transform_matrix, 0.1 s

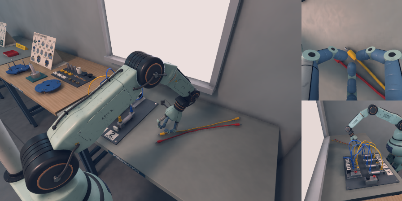R 476 -72 35, -42 32 -85, 67 -52 -53, 19, tips 0 -17 133, 15 9 133, -15 9 133. Base. Camera -60 -370 693, 65 46 -60, 57 -82 -1
matrix: 0.611 0.672 -0.418 0.476 0.791 -0.519 0.323 -0.072 0.001 -0.528 -0.849 0.035; gripper: 0.019; thumb: 0.000 -0.017 0.133; index: 0.015 0.009 0.133; middle: -0.015 0.009 0.133
base: 0.000 0.000 0.000

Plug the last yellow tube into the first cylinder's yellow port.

matrix: 0.634 0.657 -0.409 0.462 0.774 -0.538 0.335 -0.070 0.001 -0.529 -0.849 0.030; gripper: 0.010; thumb: 0.000 -0.013 0.133; index: 0.010 0.006 0.133; middle: -0.012 0.007 0.133
